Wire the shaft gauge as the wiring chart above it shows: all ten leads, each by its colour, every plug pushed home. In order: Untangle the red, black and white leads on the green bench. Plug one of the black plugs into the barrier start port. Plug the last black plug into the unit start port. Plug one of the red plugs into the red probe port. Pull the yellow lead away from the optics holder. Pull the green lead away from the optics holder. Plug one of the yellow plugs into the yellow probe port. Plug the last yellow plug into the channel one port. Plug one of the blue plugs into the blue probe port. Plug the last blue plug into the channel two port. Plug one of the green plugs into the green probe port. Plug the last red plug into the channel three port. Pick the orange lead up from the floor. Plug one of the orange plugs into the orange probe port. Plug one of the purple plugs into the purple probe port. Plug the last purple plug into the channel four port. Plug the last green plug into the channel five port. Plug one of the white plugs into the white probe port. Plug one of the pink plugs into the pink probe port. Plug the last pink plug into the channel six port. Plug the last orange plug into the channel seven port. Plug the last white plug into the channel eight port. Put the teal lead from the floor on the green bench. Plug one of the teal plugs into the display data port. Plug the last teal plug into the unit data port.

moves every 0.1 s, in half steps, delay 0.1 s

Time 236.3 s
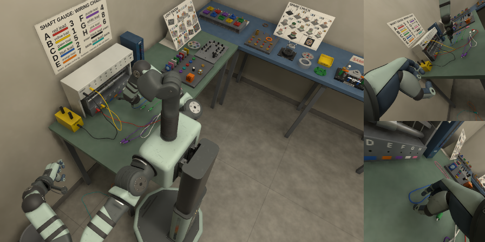C552 R446797513483598504524500597013t513522605i513558605m505537562r492534556e471688470 L394750367518591538522534409013t514479590i514442592m505463562r492466556e437726281

Rt500499500i499500500m500499500r499500500
Rt500501500i500499500m500500501r500500501
Rt500506498i501493498m500500499r500500499
Rt502519493i504481493m500500498r500500498
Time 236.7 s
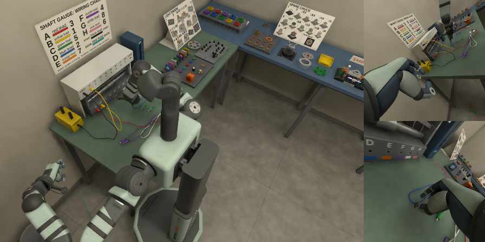C552 R446797513483598504524500597005t513526604i513552605m505536562r492534556e471688470 L394750367518591538522534409013t514479590i514442592m505463562r492466556e437726281

Rt500499500i500501500m500501500r501500500
Rt500504500i500498500m500500499r500500499
Rt499492503i497508503m500500501r500500501
Rt500501500i499499500
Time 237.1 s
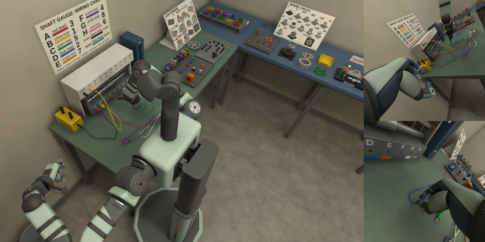C552 R446797513483598504524500597000t513532603i514547603m505537561r492534554e471688470 L394750367518591538522534409013t514479590i514442592m505463562r492466556e437726281

Rt500494502i499505502
Rt500496501
hold
hold
R502502502
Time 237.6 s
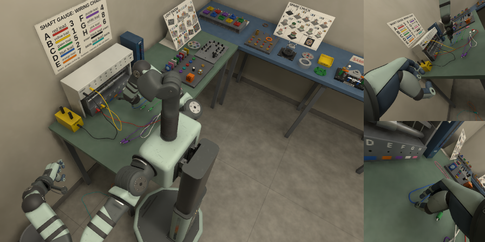C552 R446797513483598504524500597005t513526604i513552606m505537562r492534555e471688470 L394750367518591538522534409013t514479590i514442592m505463562r492466556e437726281

R501512506500502500500
R498522510
R498532512500504500500
R496534511500504500500
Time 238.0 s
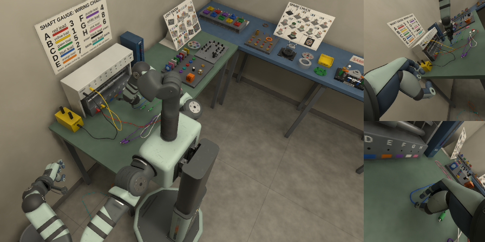C552 R446801515483598504525500597005t513526604i513552606m505537562r492534555e470692471 L394750367518591538522534409013t514479590i514442592m505463562r492466556e437726281

R498532508
R501526504
R504520501
R502516498
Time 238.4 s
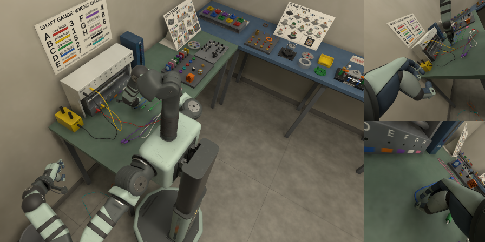C552 R445807516483599504526500596005t513526604i513552606m505537562r492534555e468698472 L394750367518591538522534409013t514479590i514442592m505463562r492466556e437727281

R502510498
hold
hold
Rt500502500i500498500
Rt500505500i501494500
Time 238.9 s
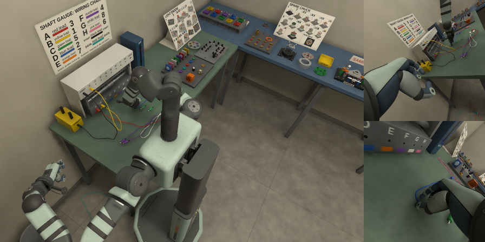C552 R445807516483598505526500596005t513526604i513552606m505537562r492534555e468699472 L394750367518591538522534409013t514479590i514442592m505463562r492466556e437726281

hold
R502506498t500506500i501493500
Rt500505500i501492499
Rt500505500i501492498
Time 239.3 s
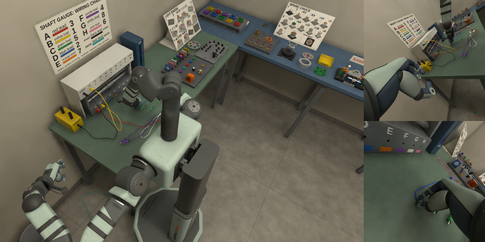C552 R445807516483598505527499596000t513532605i514548607m505537562r492534555e468699472 L394750367518591538522534409013t514479590i514442592m505463562r492466556e437726281

Rt500505500i501491498
Rt500505500
R502504500t500506500
Rt500505498i501495498
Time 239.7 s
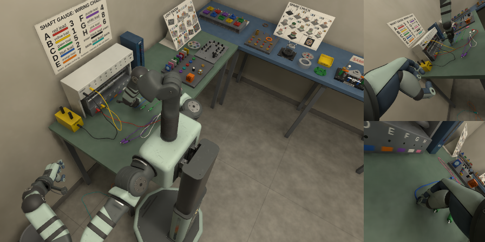C552 R445807516483598505526500596000t513535605i514542605m505537562r492534555e468699472 L394750367518591538522534409013t514479590i514442592m505463562r492466556e437726281

R502504500t501512496i502489496m500500498r500500499
R502498500t502521492i503482491m500500497r500500497
R502490500t502523491i503481490
R502480500m500500497
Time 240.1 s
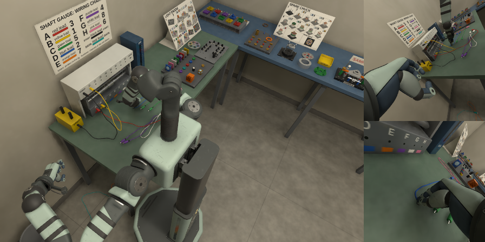C552 R445806516483598504526500596000t510536605i516540605m505537560r492534553e468698472 L394750367518591538522534409013t514479590i514442592m505463562r492466556e437726281

R500466500t506519493i502484492r500500498
R498450498t508518493i503486492m500500497r500500498
R498438500r500500498
R496426501t506498501i499506502r500500498
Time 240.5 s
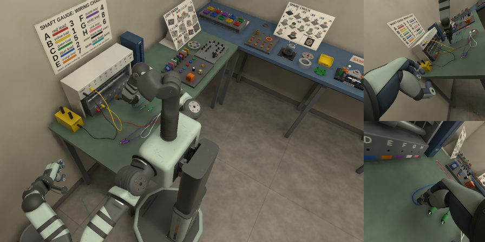C552 R444799516483598504526500596000t507540604i515535603m505538558r492534551e470693471 L394750367518591538522534409013t514479590i514442592m505463562r492466556e437727281

R494416501t506497501m500499499r500501500
R494410501500498500500t506498500i499505502m500499501r500500503
R494406499t507511495i501491496m500499501r500500502
R494404499500498500500t507513495i502489495m500500499r500501499
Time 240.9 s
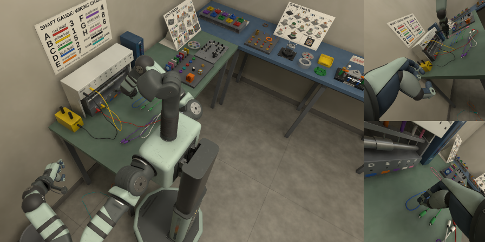C552 R443779516483598504525500597000t507540603i516537603m505537558r492534552e477676467 L394750367518591538522534409013t514479590i514442592m505463562r492466556e437727281

R494402499500498500500i501490495m500500497r500500498
R494404501500496500500t505495502i498507502m500500498r500501498
R494404501m500499502r500500502
R494404501500498500500t507512495i501491495m500499502r500500502
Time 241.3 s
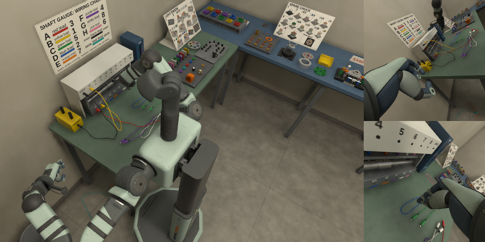C552 R441761515483598504524500597000t507541603i516536603m505537556r492535550e483666463 L394750367518591538522534409013t514479590i514442592m505463562r492466556e437726281

R494404501500498500500t508514495i502489495m500500499r500500499
R494404501500496500500t507513495
R496404501m500500498
R496406501500498500500t505494503i498509503
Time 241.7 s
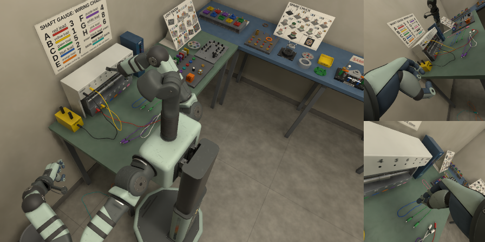C552 R439741515483598504522500598000t507543602i516533602m505538557r492535550e491658457 L394750367518591538522534409013t514479590i514442592m505463562r492466556e437726281

R494410501500498500500m500499502r500500502
R496424499m500499503r500499504
R498444500498498500500t508513494i502490495m500499500r500500501
R500470500m500500498r500501498
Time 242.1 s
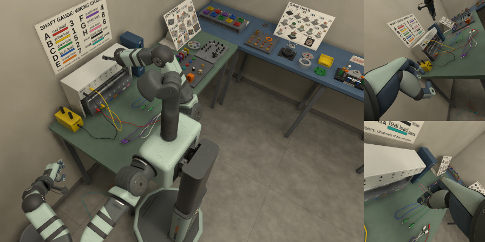C552 R438724515483598504521500598000t506541603i515536603m505537558r492534552e496653452 L394750367518591538522534409013t514479590i514442592m505463562r492466556e437726281

R502490502r500500498
Rt507510496m500500498r500500498
Rm500500498r500501498
Rm500500498r500501498
